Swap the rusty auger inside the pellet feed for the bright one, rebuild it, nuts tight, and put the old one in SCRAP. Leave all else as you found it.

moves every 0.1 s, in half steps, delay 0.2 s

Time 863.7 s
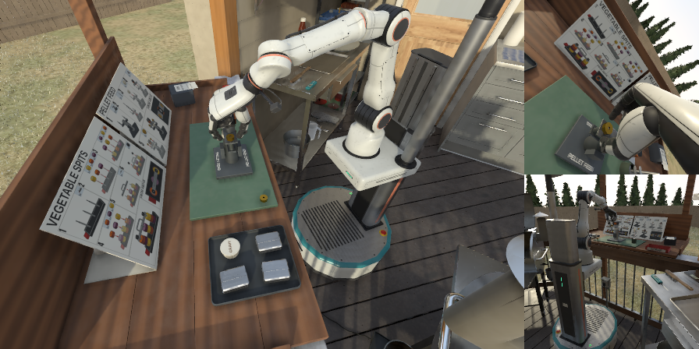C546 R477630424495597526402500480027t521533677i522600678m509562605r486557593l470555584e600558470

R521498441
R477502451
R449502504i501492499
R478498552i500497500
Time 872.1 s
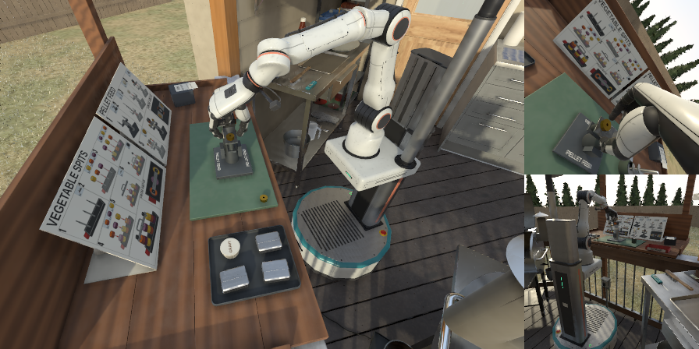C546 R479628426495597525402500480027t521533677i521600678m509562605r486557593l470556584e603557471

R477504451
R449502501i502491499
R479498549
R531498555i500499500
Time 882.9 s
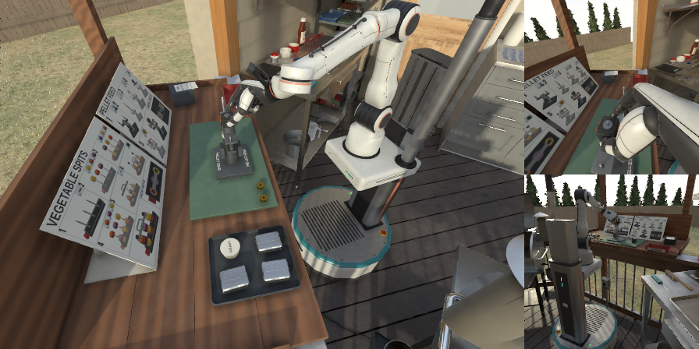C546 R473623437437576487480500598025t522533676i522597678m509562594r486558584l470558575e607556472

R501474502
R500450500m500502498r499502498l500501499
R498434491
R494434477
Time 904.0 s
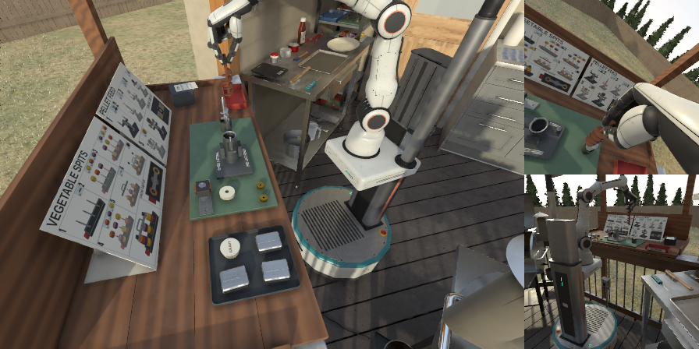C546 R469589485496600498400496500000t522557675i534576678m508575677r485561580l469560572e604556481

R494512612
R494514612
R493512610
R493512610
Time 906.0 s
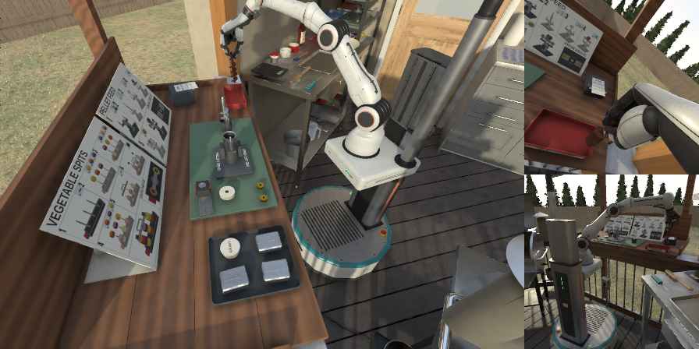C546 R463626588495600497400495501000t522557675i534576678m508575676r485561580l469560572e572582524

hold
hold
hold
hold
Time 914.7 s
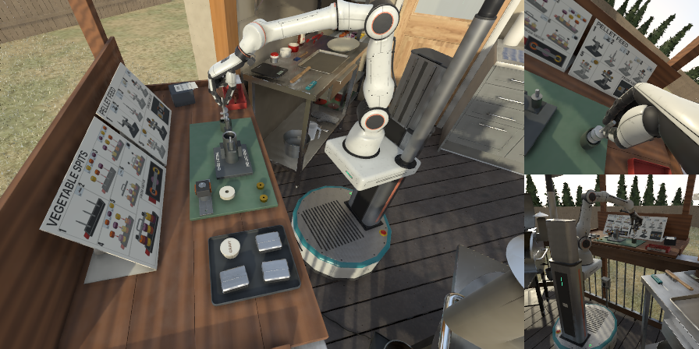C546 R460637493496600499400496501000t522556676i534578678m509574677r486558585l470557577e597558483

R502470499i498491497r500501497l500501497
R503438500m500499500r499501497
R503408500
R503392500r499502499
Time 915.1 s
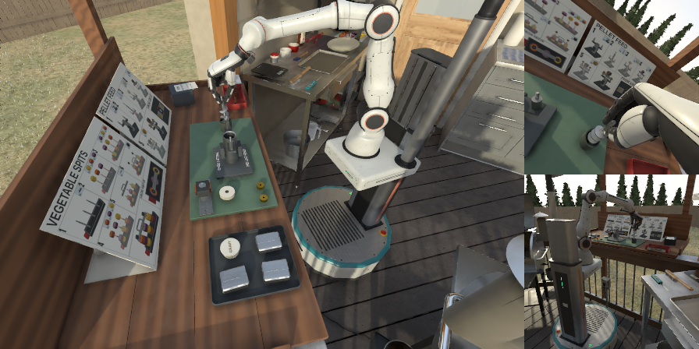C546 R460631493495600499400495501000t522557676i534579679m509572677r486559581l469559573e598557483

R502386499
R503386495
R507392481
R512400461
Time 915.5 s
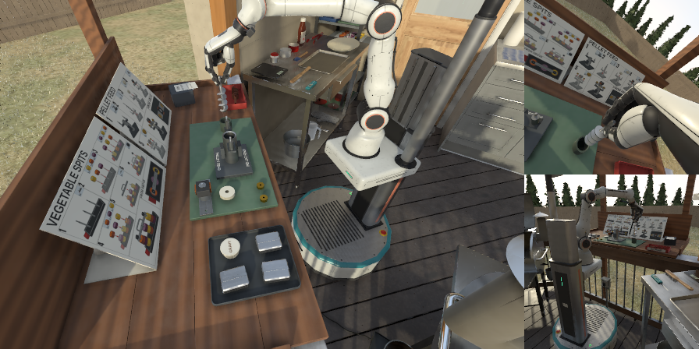C546 R460608493495600499400495501000t522557676i534579679m509573677r485560580l469559573e598557483

R517416436
R520436418
R523460403i498490496r500501499
R525478396
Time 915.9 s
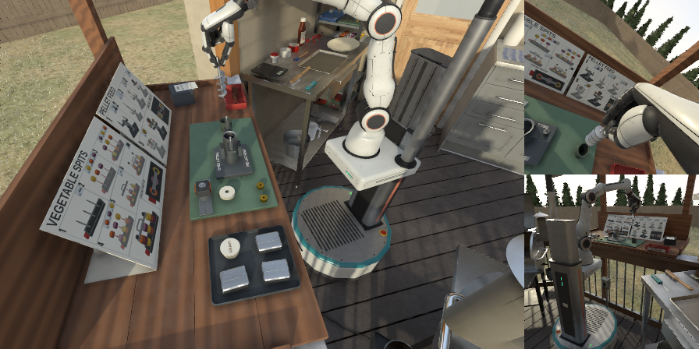C546 R464589478495600499400495501000t522558676i534579679m509573677r485561580l469559573e599557481

R526488394
R526492394497500500500t501510497i498493498m499497498
R525494396
R523500397
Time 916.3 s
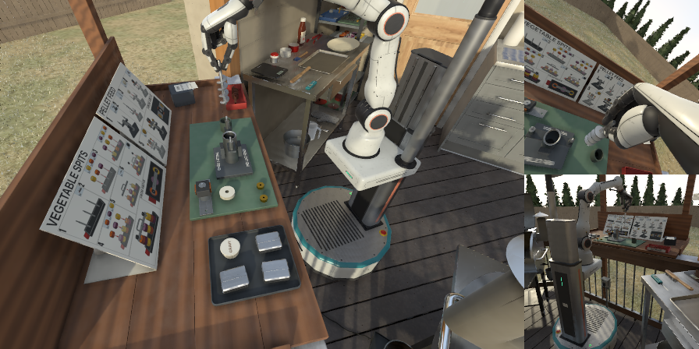C546 R468587457495600499400495501000t521558676i535578678m509572677r486561580l469559572e602557477

R521522410m500497499
R517548433
R510558465
R505550491
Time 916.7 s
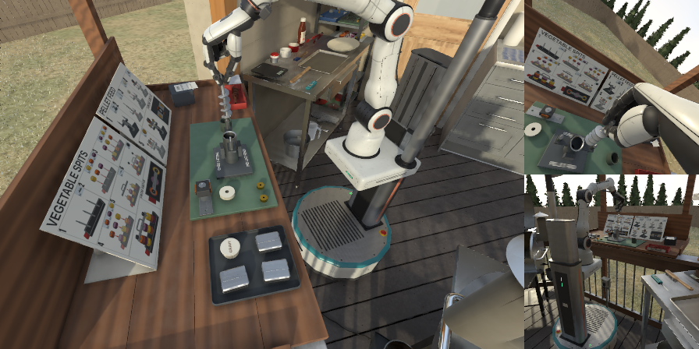C546 R472594437496600499400496501000t521560675i535577678m508572676r486561580l469559572e603556475

R503528503
hold
hold
hold
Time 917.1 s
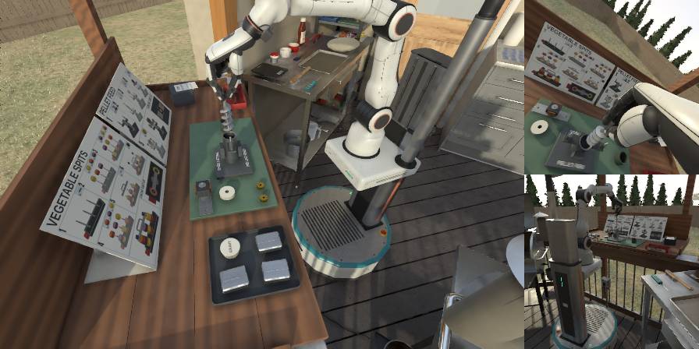C546 R473600436496600498400496501000t521560675i535577678m508572676r486561580l469559572e605556475

hold
R505498503494500502500
R507500505491500505500
R506506508491500505500
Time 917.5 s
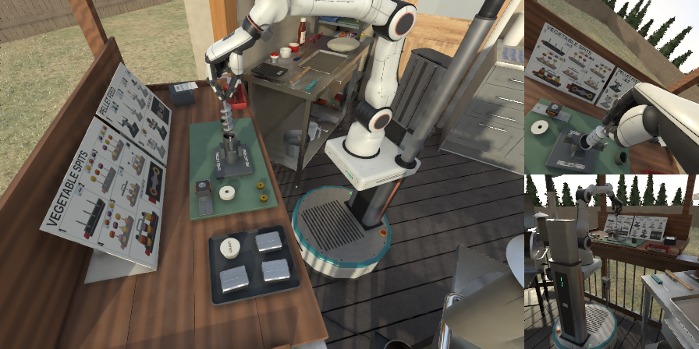C546 R473600436495600497400495501000t521560675i535577678m508572676r486561580l469559572e606556476

R505516506494500502500
R503526503
R503528500
R503532500
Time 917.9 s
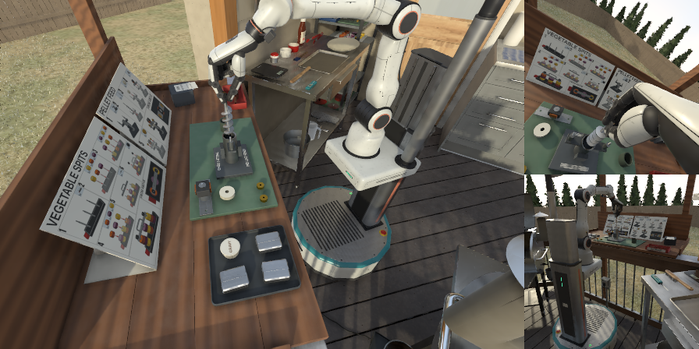C546 R473605437493599492400493501000t521560675i535577678m508572676r486561580l469559572e609556477

R501538502
R501552502
R501564502
R501570502
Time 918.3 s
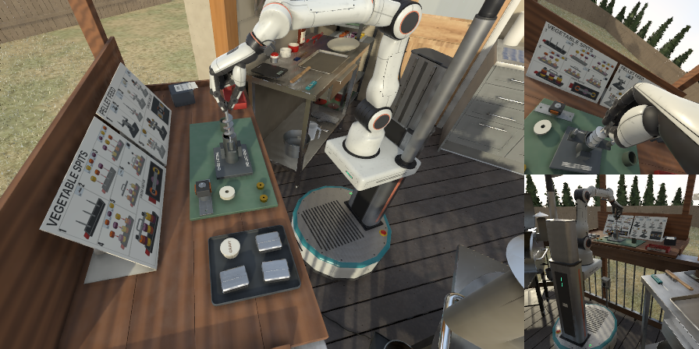C546 R473613437493599492400493501000t521560675i535577678m508572676r486561580l469559572e610556477

R501562502
R503552503
R501536502
R503526500
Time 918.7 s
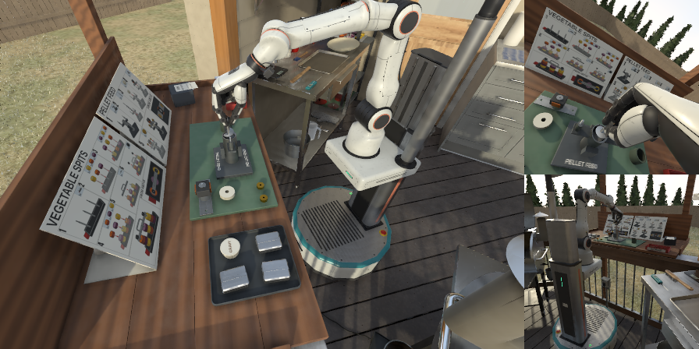C546 R473628437494599492400494501000t521560675i535577678m508572676r486561580l469559572e609556477

R503522500
R503512503
R503502503
hold
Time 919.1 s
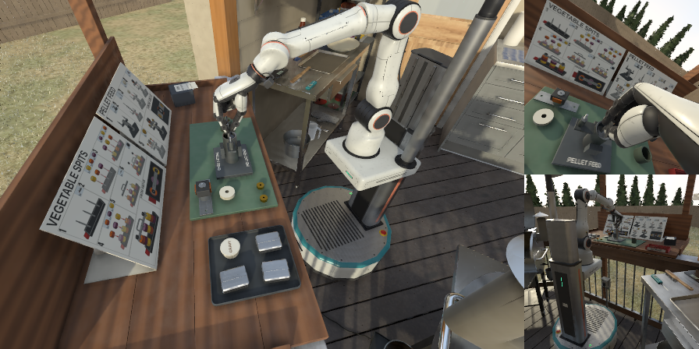C546 R473633437493599492400493501000t522560675i535577678m508572676r486561580l469559572e609556477

hold
hold
R500496500t501501499i498499498m501503500r500499502l501499502
Rt500490501i499508499m501513501r500499505l501499504
R501492502t500482501i500514500m501519501r500497510l501497509
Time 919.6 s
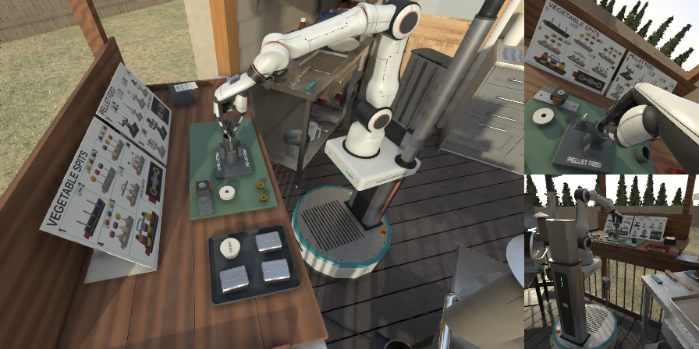C546 R473633437493599492400493502000t522560675i534578678m508572676r486561580l469559573e609556477

R504478502t499483502i500511500m501518502r500498507l501498506
R504464502t500490501i500507500m500509501l500499503
R501450502m500502500r500500503l500500503
R501446502t500499500
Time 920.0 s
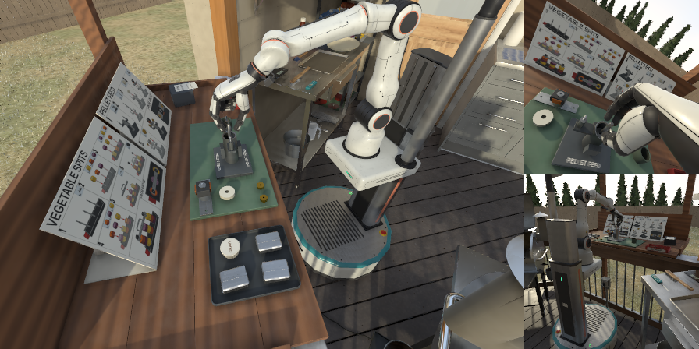C546 R473628437493599492400493502029t521542677i534592678m509592678r486558589l470556581e610556477

R501454502r500500503
R501466502i500499500r500499502l501500502
R501484502r500499502
hold
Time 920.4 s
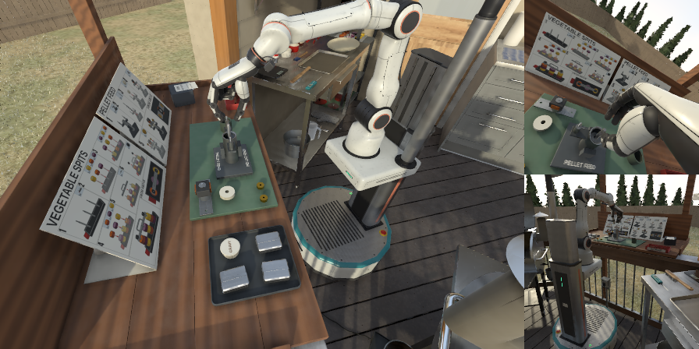C546 R473619437493599492400493502030t521541677i534592678m509592678r486558593l470556584e610556477

R501498502
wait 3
Rt500498500i500503501m500499500
Rt499487503i498517504m499490494
Rt499467503i494537503m498471466
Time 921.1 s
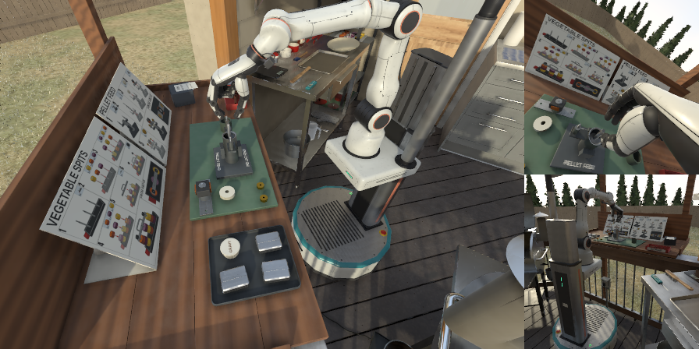C546 R473618437493599492400493502030t521540677i534592678m509592678r486557594l470556585e610556477

Rt500455500i490545498m499470442
Rt501460495i490536494m501486445
Rm502500468
Rm501502488
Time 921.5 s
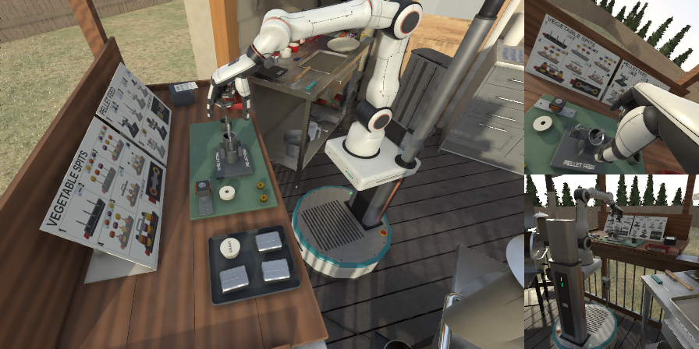C546 R473618437493599492400493502085t521494678i524642678m508560618r486557594l470556585e610556477

Rm500500496
Rt500499500m500500498
hold
hold
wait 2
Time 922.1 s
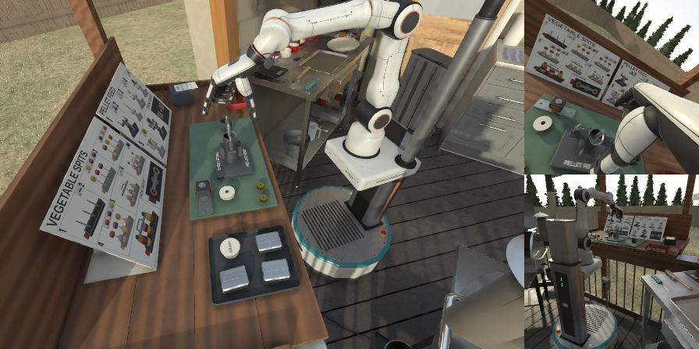C546 R473618437493599492400493502099t521485675i521649676m509562606r486557594l470556585e610556477

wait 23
R501494492499510498500t500511502i500488502
R503488482499520498500t500516502i500483502
R505482472499528496500t500516501i500484501
R506480469499534496500t500511500i500488500
R504478468499536496500t500510500i500488500
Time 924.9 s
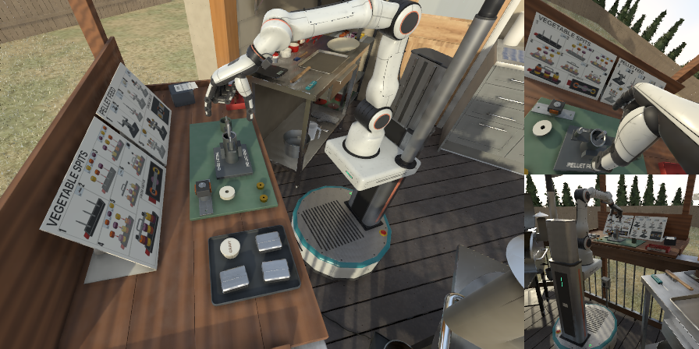C546 R474616432494599492402495518072t521502677i522630678m509562606r486557594l470556585e608556476

R504480468499536496500t500512500i500488500
R505480465497536497500t500511500i500495500
R503484463496536498500t500508500i500495500
R503488463494536502500t500499500i500496500m500500499r500500499l500500499
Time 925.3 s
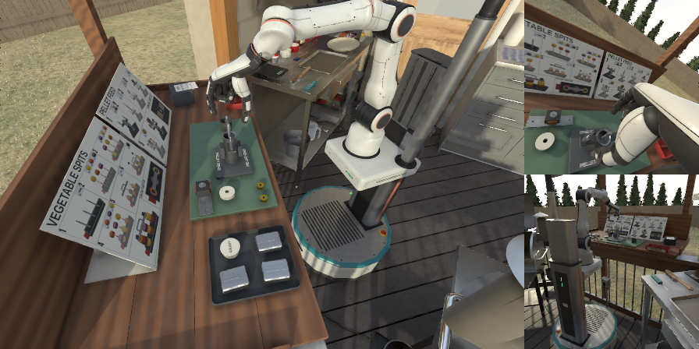C546 R474612426494599492409498541054t521514677i522618678m509562606r486557594l470556585e602557471

R505496462493534504500t500503500i500491500m500500497r500500497l500500497
R504502461491532508500t500502500i500499500m500500501r500500501l501500500
R501508460487532513500t500505500i500497500m500500501r500500501l501500500
R502512459487530516500t500501500i500503500l500500502
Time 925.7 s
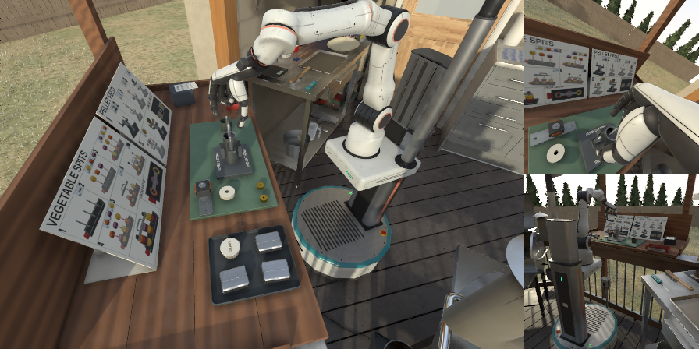C546 R474611417487599489423497564047t521518677i522611678m509562604r486557592l470556583e597559465

R504512461487528516500l500500501
R504512461487528516500
R502514459487530516500
R501512457487530519500
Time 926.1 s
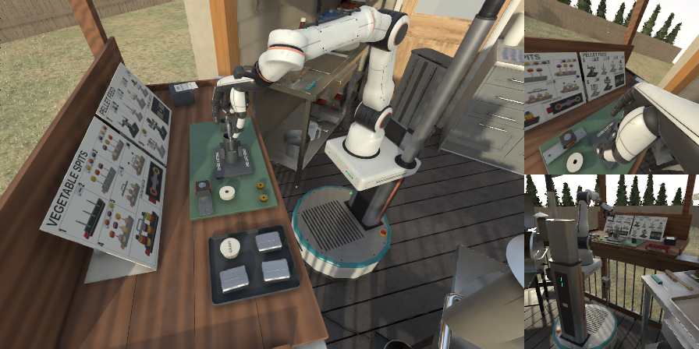C546 R474613408472595484440496580047t521519677i522614678m509562605r486557594l470556585e595560461

R502516459487528519500
R504526461486528517500
R502542462487528516500
R501568470490524516500
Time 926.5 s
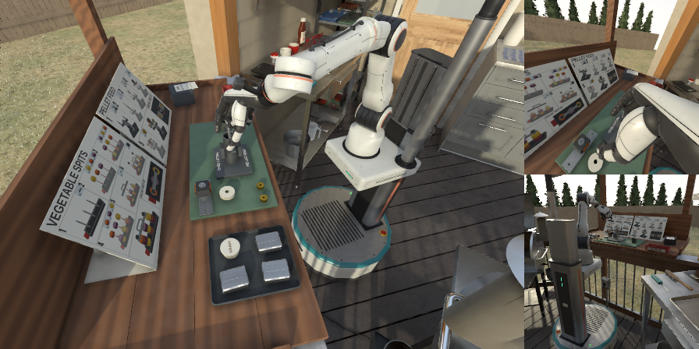C546 R473617398455588483460497592047t521519677i522614678m509562605r486557594l470556585e592563454

R502592477492520515500
R502604490493514514500
R503608497495508509500
R504604502496506508500
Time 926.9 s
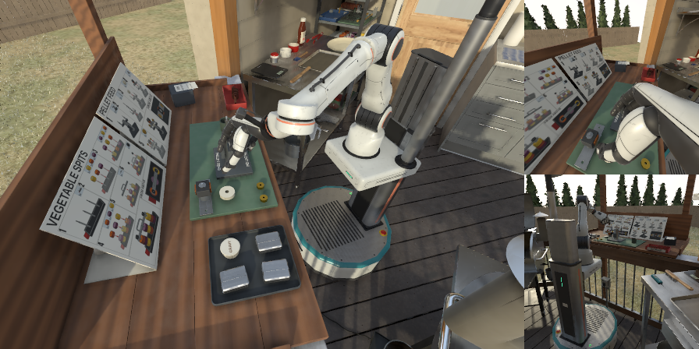C546 R472639393442580486476499597047t521519677i522614678m509562605r486557594l470556585e589567447

R504600502498506507500
R504582502498504507500
R503556503498502504500
R504524505
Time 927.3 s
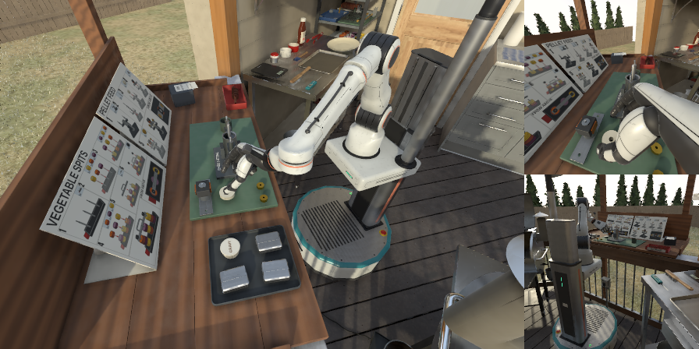C546 R472657393437577488480499598047t521519677i522614678m509562605r486557594l470556585e586571442

hold
R501496502
hold
hold
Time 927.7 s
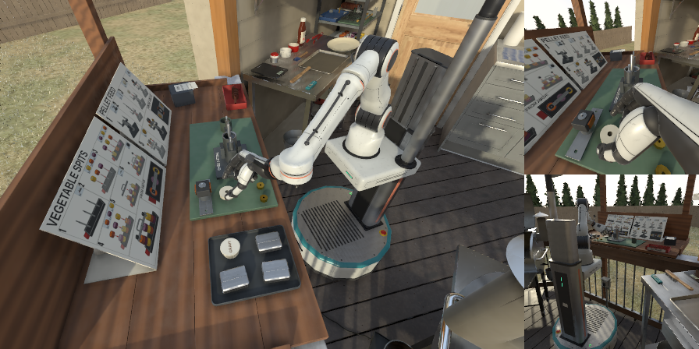C546 R473660393437576487480499598047t521519677i522614678m509562605r486557594l470556585e585571441

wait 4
R501498504
hold
R501496504
hold
hold
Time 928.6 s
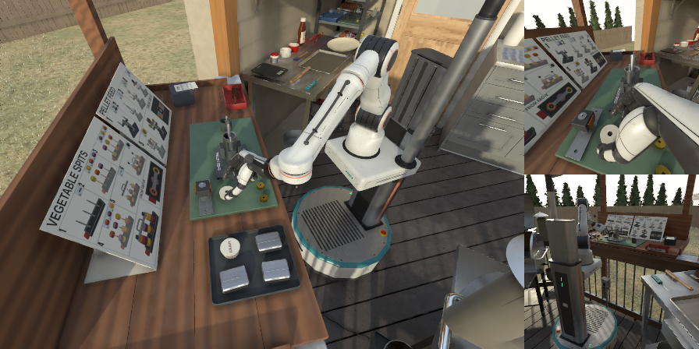C546 R473660393437577487480499598047t521519677i522614678m509562605r486557594l470556585e585571441

R501516504t500503500i500497500
R501532504498502501500t500509500i500492500
R501540504t500512500i500488500
R501534504t500512500i500488500
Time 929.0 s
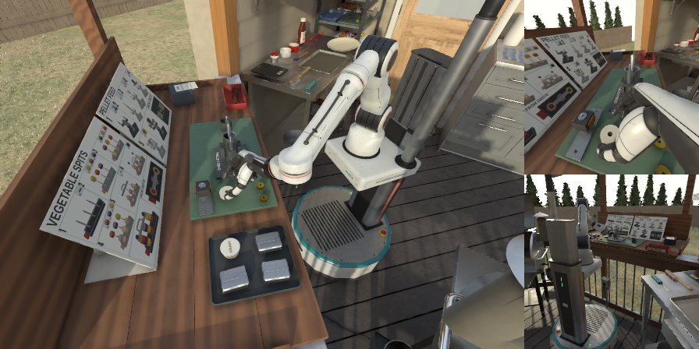C546 R473663393437577487480500598045t521521677i522612678m509562605r486557594l470556585e584572440

R503520503t500501500i500498500
Rt500506498i500493498m500500498r500500498l500500498
Rt501513497i502486497m500499495r500500496l501500496
Rt501518496i502483496r500500496
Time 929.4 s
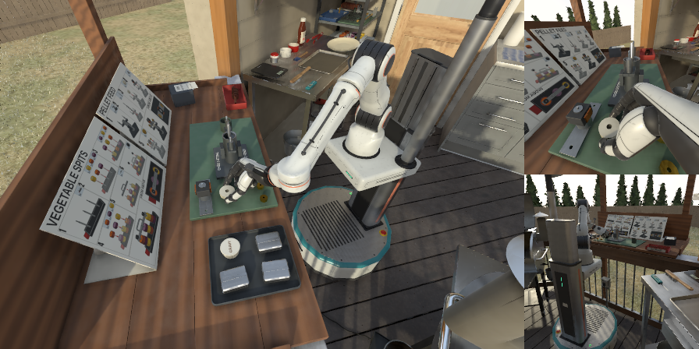C546 R473669393436576488481500598030t521530677i522602678m509562605r486557593l470556584e583573439

Rm500500495r500500496l501501496
Rt501518497i501483497m500500495r500500496l501501496
Rm500500496r500501496
Rm500500496r500501496l500501497
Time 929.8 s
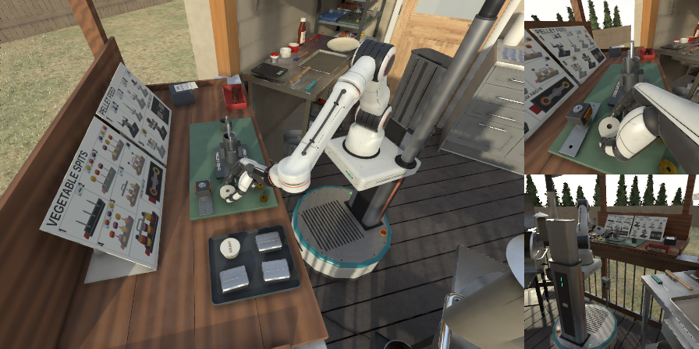C546 R473669393437576488481500598028t521532676i522600677m509561599r486557588l470556579e583573439

Rm500500496r500501496l500501497
Rm500500496r500501496l500501497
Ri503482496m500501497l500501497
R500494503m500502497r499502498
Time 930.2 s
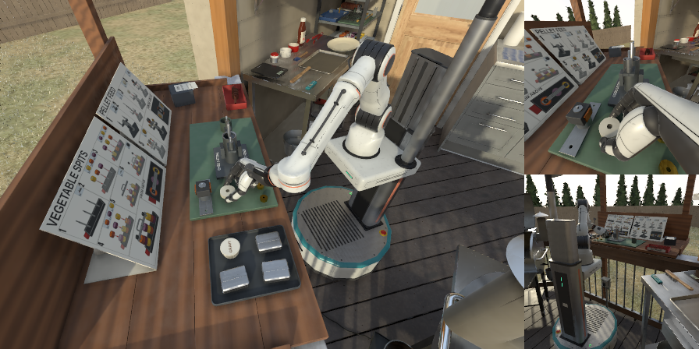C546 R473669393437576488481500598027t521532676i521601678m509561593r486558583l470558575e583573439

R501470504
R501442504
R503416503m500501499r500502499l500501499
R503406503
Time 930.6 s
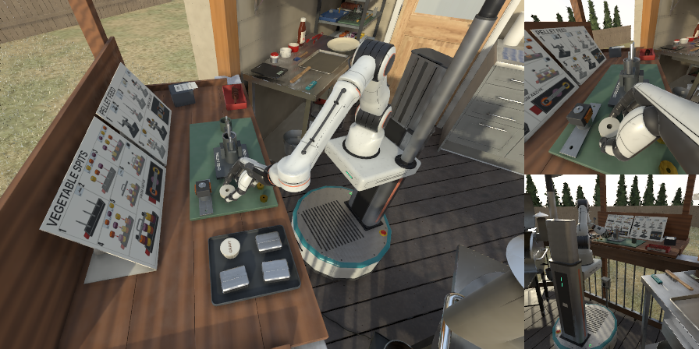C546 R472665394436576488481500598028t521532677i522601678m509563589r486559581l469559573e584572441

R501398502
R500394503
R499396506
R500398513
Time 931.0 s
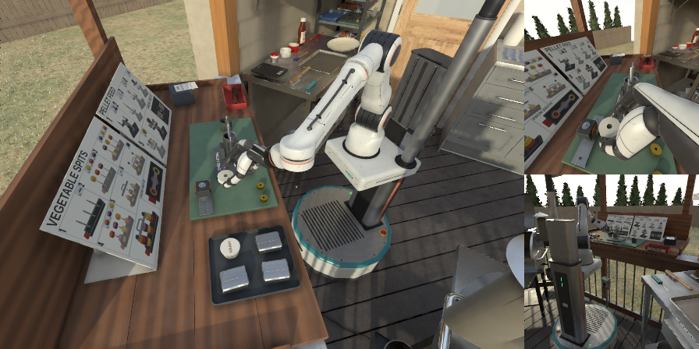C546 R473644393437577487480500598029t521532677i522600678m509564589r486561580l469560572e589567446

R501404533
R502418556
R501442580
R501468595
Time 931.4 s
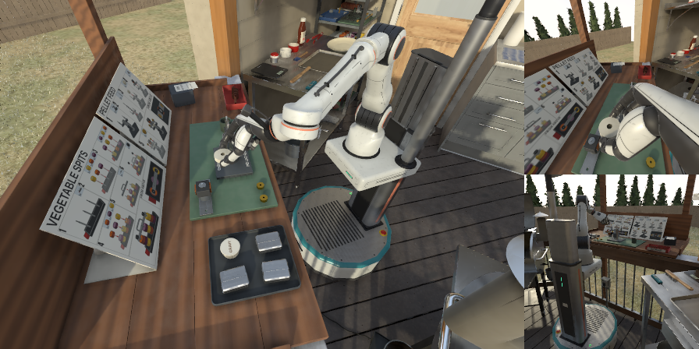C546 R473621400437577487480500598029t521532677i522600678m509564589r486561580l469560572e593563452

R501486604
R502494605
R504498604
R502500600
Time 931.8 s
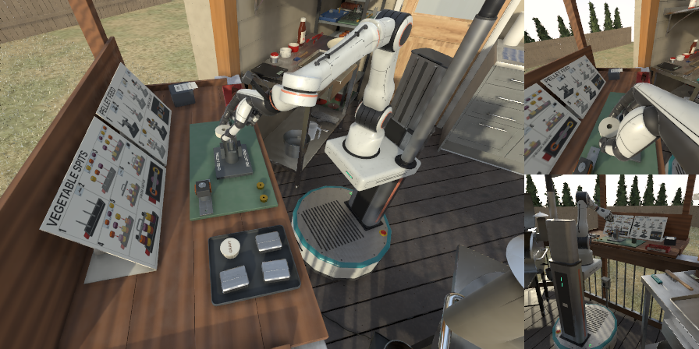C546 R473617418437576487480500598029t521532677i522600678m509564589r486561580l469560572e601558465

R503514576
R503526547
R501522520
hold
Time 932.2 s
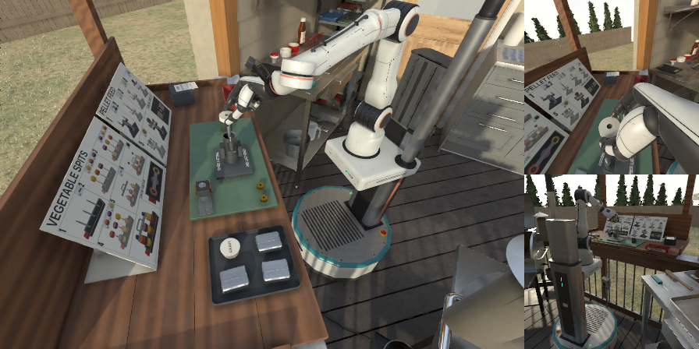C546 R473620437437576486480501598029t521532677i522600678m509564589r486561580l469560572e608556472

hold
hold
hold
R498504501502502499500
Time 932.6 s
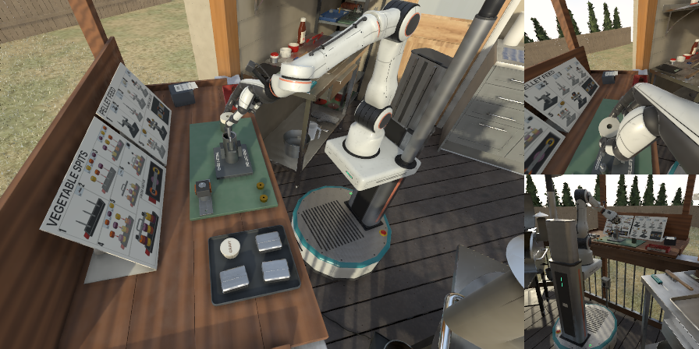C546 R473621437437576487480500598029t521532677i522600678m509564589r486561580l469560572e607556472

R497510500
R497518500
R500520500
R501522502500498500500
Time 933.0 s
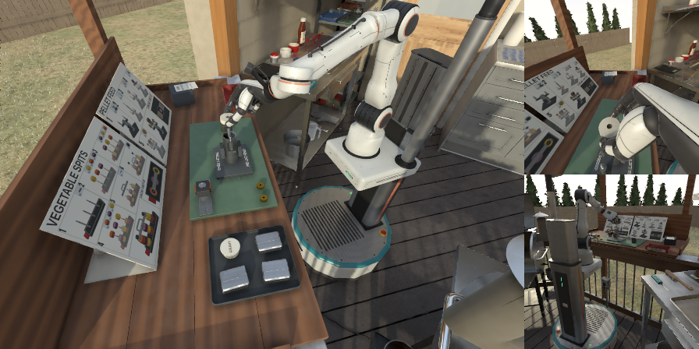C546 R472623437437577488481500598029t521532677i522600678m509564589r486561580l469560572e606556471

R501526502
R501530502
R503530500
R503528500
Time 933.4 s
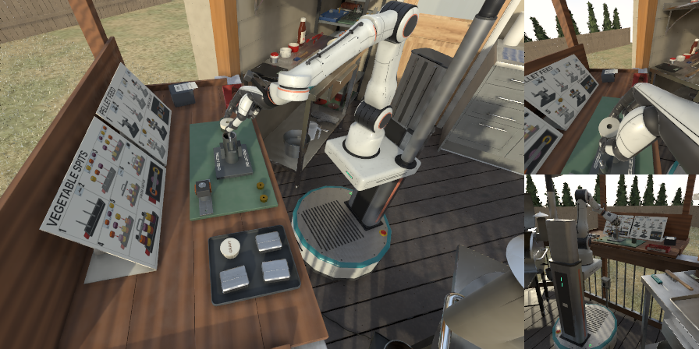C546 R472629437437577488480499598029t521532677i522600678m509564589r486561580l469560572e605557470

R501526502
R501524502
R503520503
R503512503
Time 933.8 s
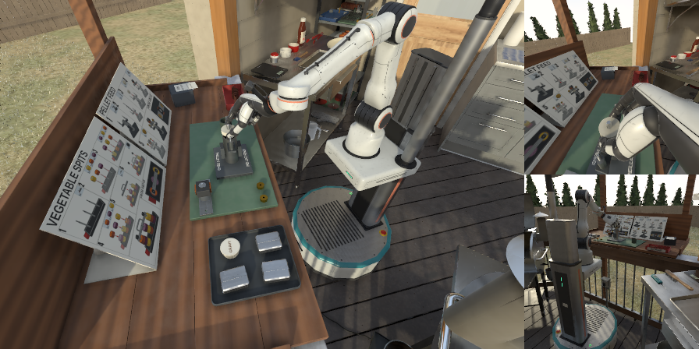C546 R472635437437577488481499598029t521532677i522600678m509564589r486561580l469560572e603557469

hold
R501500502
hold
Rt501513497i501487497
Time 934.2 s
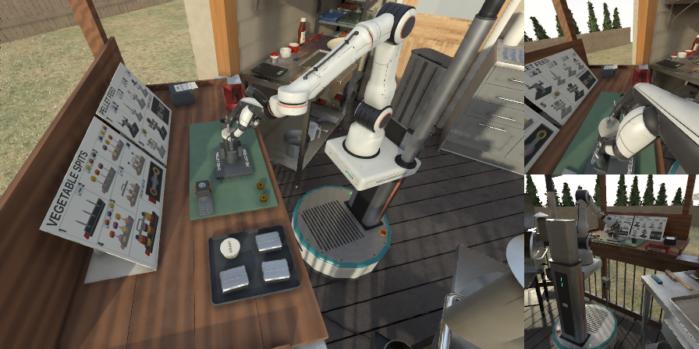C546 R472638437437577488481500598029t522532676i522601678m509564589r486561580l469560572e603557469

R501498502t500504499i500495499
R501492502t500499500i500501500
R501468502t500499500i500501500
R501440502t500499500i500502500
R502416499t500498500i500502500
R498408491t500494500i500505500m500499503r500499502l500499502
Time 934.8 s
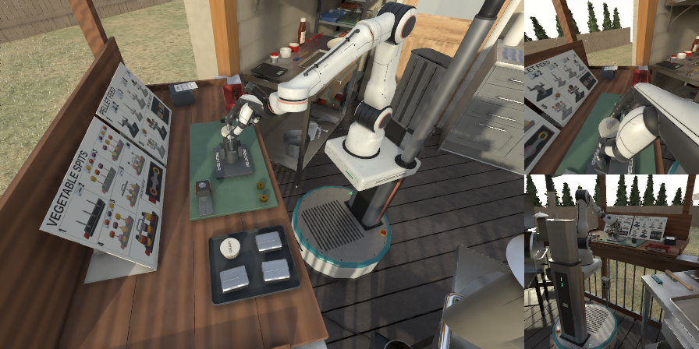C546 R472629437437577488481500598032t522530676i522603678m509564589r486561580l469560572e605557470

R484432462t500490500i500510500m500499508r500498506
R468466428i500508500m500499508r500498505l501497507
R459496407m500500509r500498509l501498504
R458506403m500499508l501498507
